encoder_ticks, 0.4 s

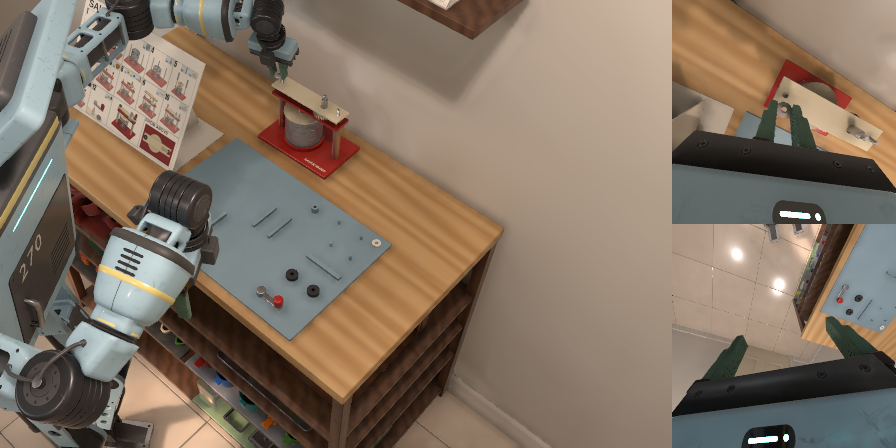R joints 109 25 -69 94 -77 114 -107, 418 -112 397, 0 0 -100, 0 100 0, 110. L joints 96 82 -86 80 75 -88 -107, 404 669 208, 7 25 -97, 96 -27 0, 19. Torso joints 516. Base. Camera 707 -811 1450, -6 63 -77, 99 15 5
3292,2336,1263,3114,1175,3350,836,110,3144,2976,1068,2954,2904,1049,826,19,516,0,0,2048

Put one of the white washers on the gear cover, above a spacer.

3293,2335,1263,3114,1175,3350,836,110,3142,2972,1067,2942,2903,1056,819,10,516,0,0,2048
